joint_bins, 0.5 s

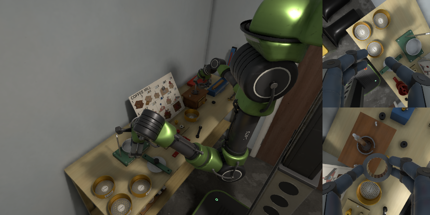R joints 22 2 104 23 -66 116, 552 -401 1011, 22 -32 -92, -85 -53 -2, 44, tips 0 -30 144, 12 31 146, -12 31 147. L joints 42 -5 138 45 -104 115, 401 396 1157, 26 15 -95, 75 -65 10, 30, tips 0 24 146, 12 -23 147, -12 -23 147. Torso joints 791. Base. Camera -14 707 1765, 51 -59 -62, -76 -65 -1

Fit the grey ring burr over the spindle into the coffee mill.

115 166 109 66 121 216 59 128 128 128 128 128 128 128 128 128 128 128 128 128 128 128 61 128 128 128 128 128 128 128 128 128 128 128 128 128
